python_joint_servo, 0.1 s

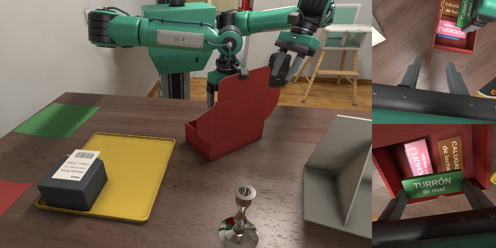R joints 104 10 -100 80 105 -86 52, 614 33 127, -1 -1 -100, 28 -96 0, 94. L joints 105 48 -89 93 111 -80 -25, 640 206 226, 13 -39 -91, -95 -32 0, 44. Torso joints 456. Base. Camera 1264 -242 504, -82 18 -54, 23 97 -2
right.servo_j([1.821, 0.181, -1.740, 1.400, 1.838, -1.502, 0.909])
right.gripper.move(0.094)
left.servo_j([1.839, 0.833, -1.559, 1.618, 1.941, -1.390, -0.440])
left.gripper.move(0.044)
torso.move(0.456)
base.move(0.000, 0.000, 0.000)

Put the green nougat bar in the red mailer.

right.servo_j([1.775, 0.121, -1.755, 1.364, 1.801, -1.457, 0.898])
right.gripper.move(0.088)
left.servo_j([1.839, 0.832, -1.560, 1.618, 1.940, -1.390, -0.439])
